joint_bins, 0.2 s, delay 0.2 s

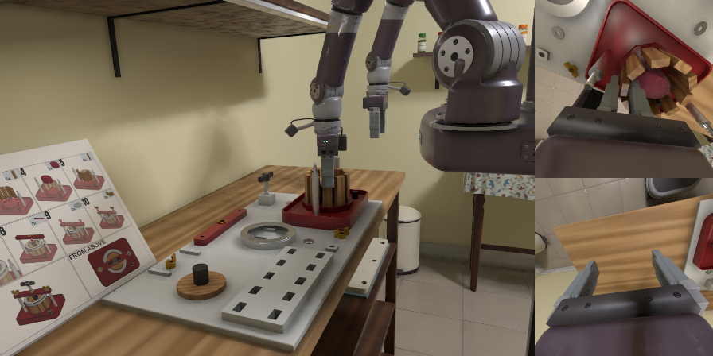R joints 43 23 21 108 0 28 -43, 323 -433 1029, 0 0 -100, 0 100 0, 94. L joints -34 28 34 93 0 24 -128, 370 -24 963, 0 0 -100, 30 -95 0, 22. Torso joints 815. Base. Camera 80 936 1222, 42 -88 -24, -91 -42 -5

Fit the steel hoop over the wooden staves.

128 128 128 128 128 128 128 255 130 117 129 138 128 128 128 67 128 128 128 128
